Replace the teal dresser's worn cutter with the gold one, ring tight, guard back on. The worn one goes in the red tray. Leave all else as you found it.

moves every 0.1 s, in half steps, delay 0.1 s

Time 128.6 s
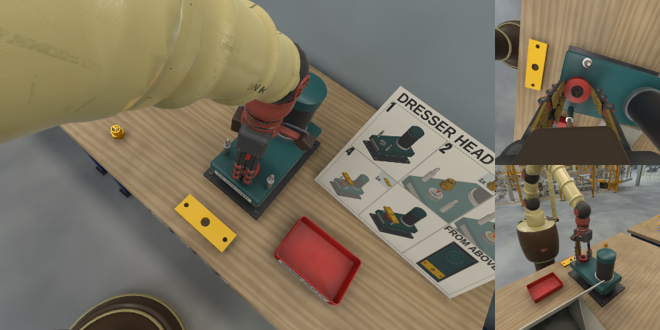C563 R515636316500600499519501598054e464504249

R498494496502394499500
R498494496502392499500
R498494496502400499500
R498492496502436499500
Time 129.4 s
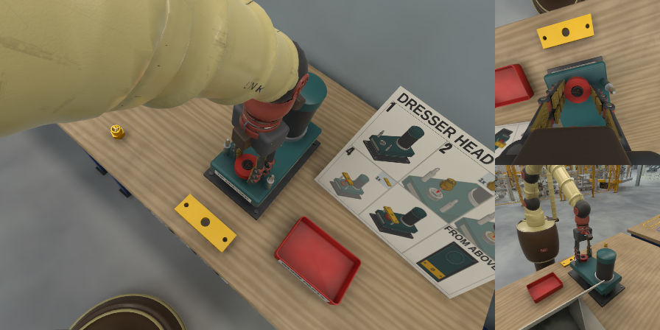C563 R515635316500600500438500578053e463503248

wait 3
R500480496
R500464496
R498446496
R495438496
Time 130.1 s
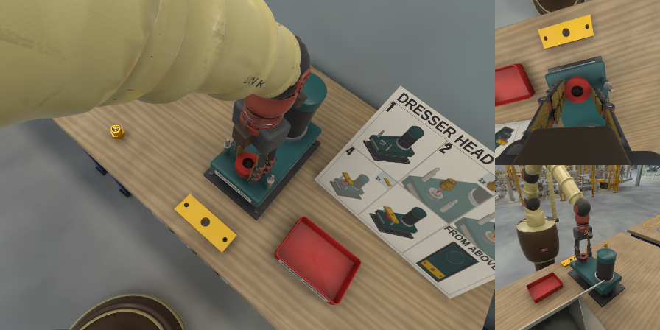C563 R515632316500600500438500578053e462502247

R491434496500504500500
R480440492500508500500
R451464490500516500500
R423490487501524502500
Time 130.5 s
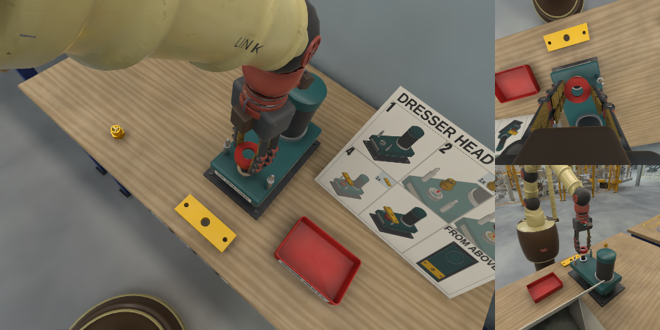C563 R513620316501600500440500580053e458496243

R405514496499528503500
R403528509499530503500
R411546529498530501500
R424556545501530502500
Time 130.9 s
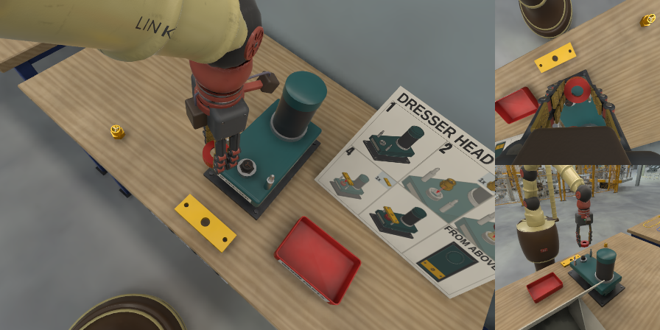C563 R495622316500600500456500590053e450493241

R441562559501530502500
R455564565503530501500
R468570567503530501500
R479574566503530501500
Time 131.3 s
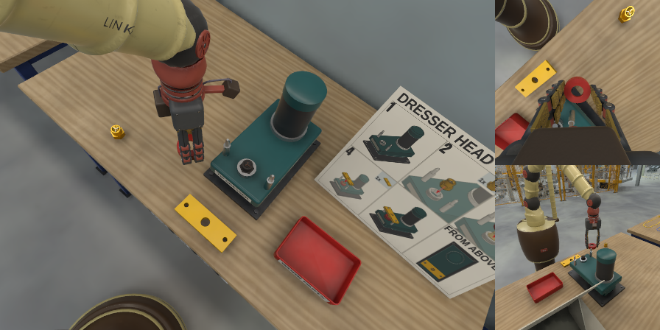C563 R481637329500600499479501598053e448503256

R488580558503530501500
R492582545503528501500
R497568524502520499500
R501550506504510498500
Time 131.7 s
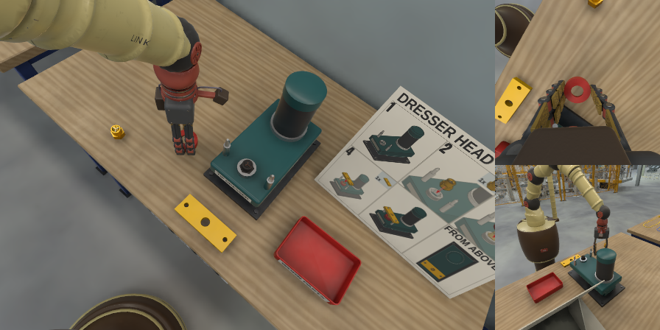C563 R478652340500600499498501600053e449513266

R501526497
R501510497
R502500499
R501500497500500500514
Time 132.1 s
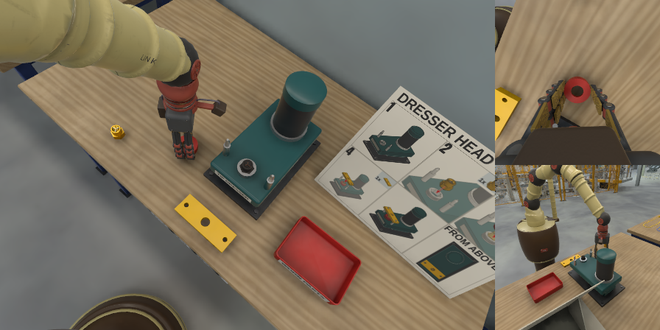C563 R478660341500600500503500600053e450518269

R501500497500500500512
hold
hold
hold
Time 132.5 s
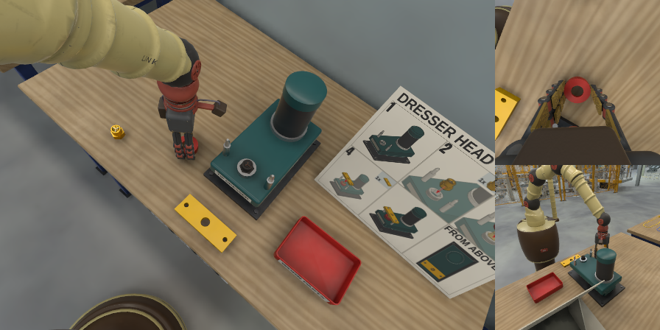C563 R479661341500600500502500600054e450518270

hold
hold
hold
R499474498
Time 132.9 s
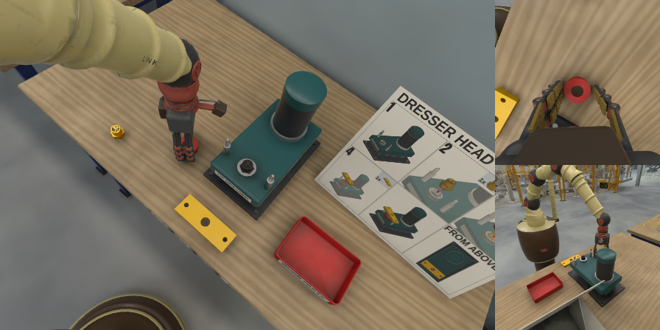C563 R479661341500600500502500600066e450518270

R501452497500504500478
R504424495501514502500
R508412489501524502500
R518404483500532500500
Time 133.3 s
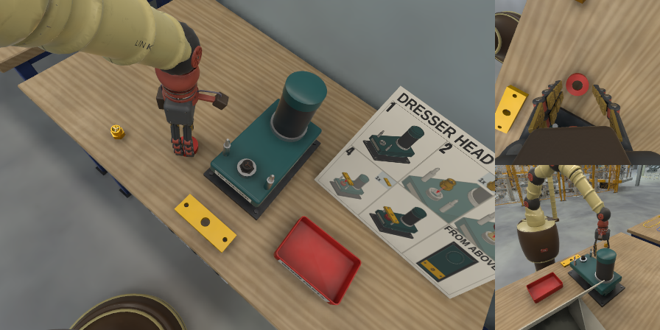C563 R479650341500600500509500600066e449514266

R530408475498536501500
R540414469498538501500
R549420465498538501500
R555428459498536501500
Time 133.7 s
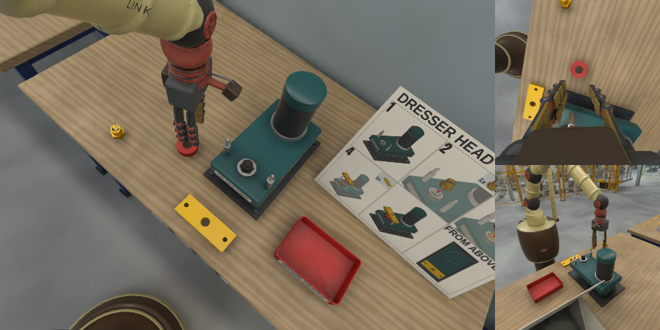C563 R486632336500600500534500594045e449504257

R560434455500536500500
R565440452500538500500
R569450447498538501500
R574464447497536499500
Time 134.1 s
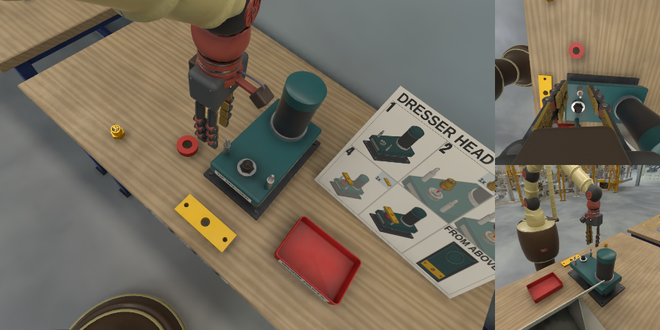C563 R501618326499600501561500579044e453497247

R575480446497536499500
R564504454499534498500
R546530464500528500500
R523556479500516500500
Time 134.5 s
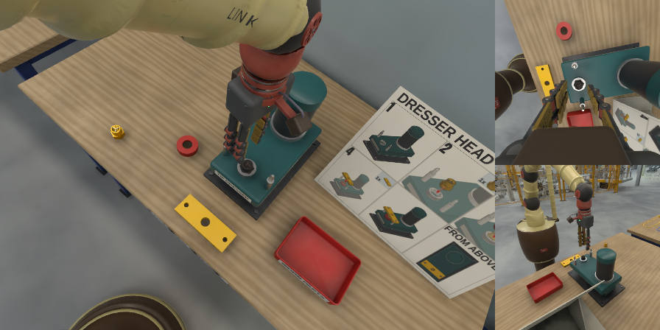C563 R513618318500600500577500564044e458496243

R507568492499508498500
R498562496
R497544499
R498526496
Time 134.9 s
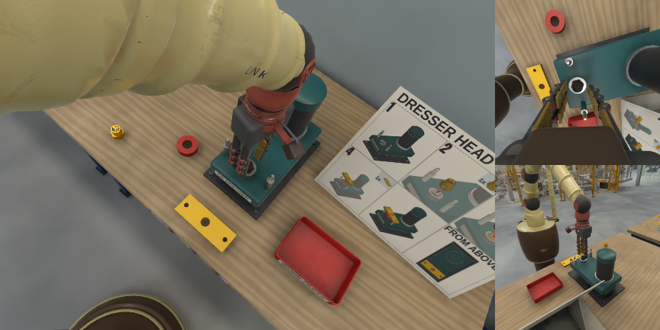C563 R515631316500600499580500560044e462501247

R500512496
R500502496
hold
hold
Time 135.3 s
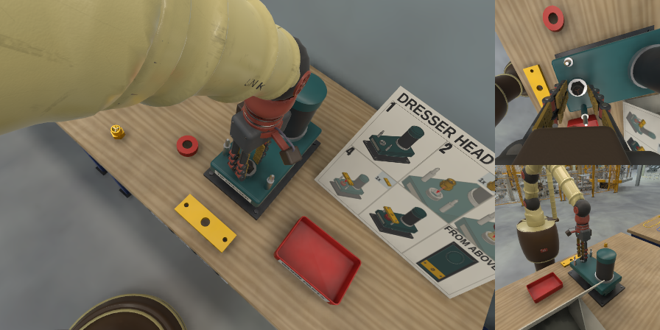C563 R515634316500600500580500560044e463503248

hold
R499496498
hold
R499496498
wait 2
R499498498500500500490
hold
Re509500509
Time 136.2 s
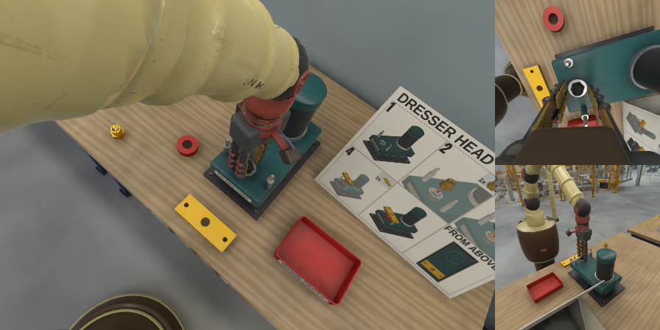C563 R515634316500600500580500560044e463503248

R501496497
hold
hold
hold
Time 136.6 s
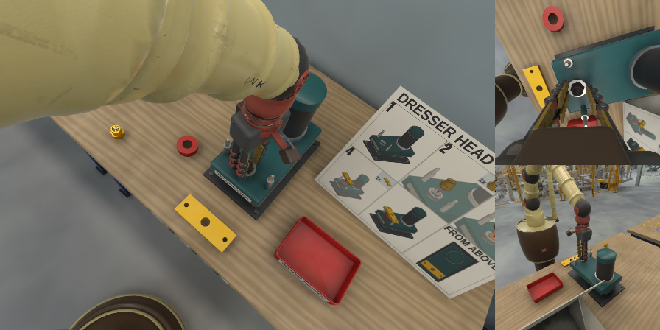C563 R515634317500600499580500560035e463503248

hold
R498496496502500499479
hold
hold
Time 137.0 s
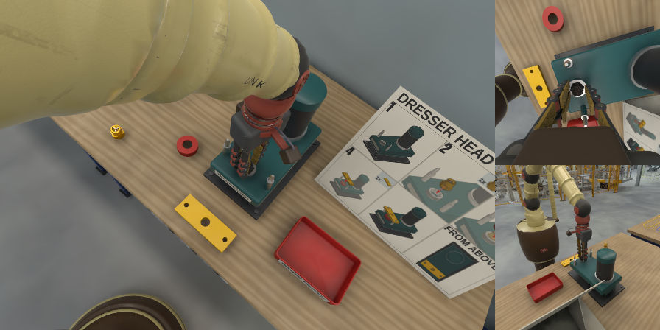C563 R515634317500600500580500560030e463503248

hold
hold
hold
hold
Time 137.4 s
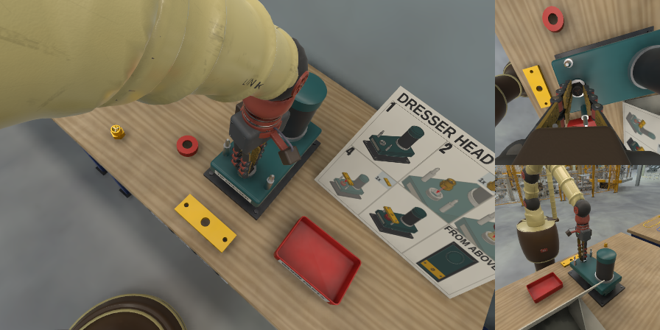C563 R515634316500600500580500560024e463502248

hold
hold
hold
R501482497
R501464497
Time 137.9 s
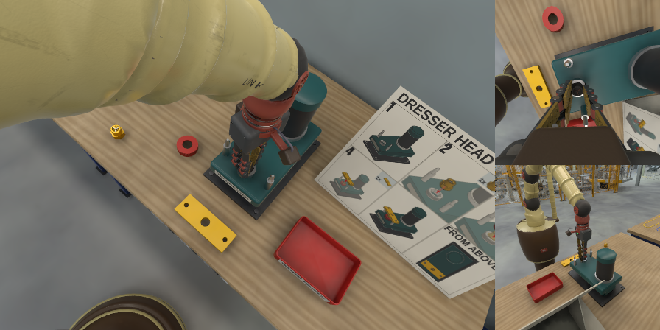C563 R515634316500600500580500560023e463502248

R500444496
R499434494
R500434482
R503444467499502503500
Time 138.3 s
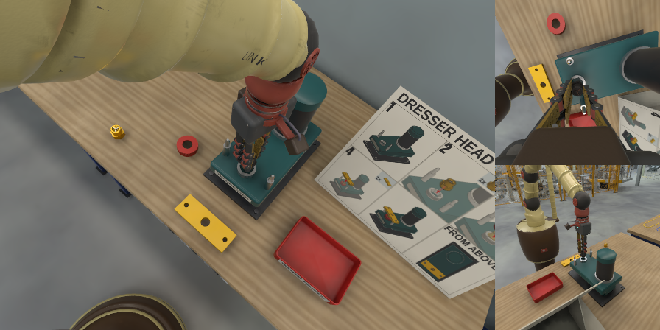C563 R515622315501600500580499560023e459497243

R512466437
R521488412500504500500
R529508398500504500500
R539514400
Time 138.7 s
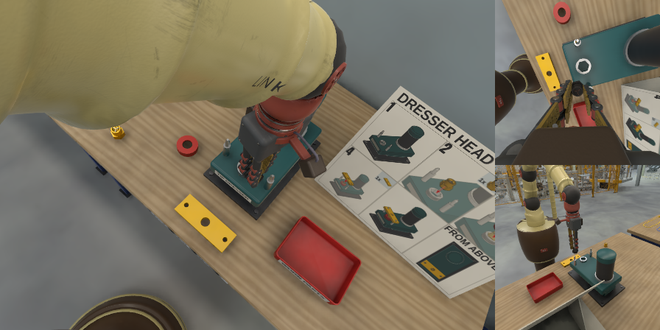C563 R519619300500600501581499558023e459492234

R549524406497504499500
R559528416497504499500
R569534425497504499500
R578536433499504498500
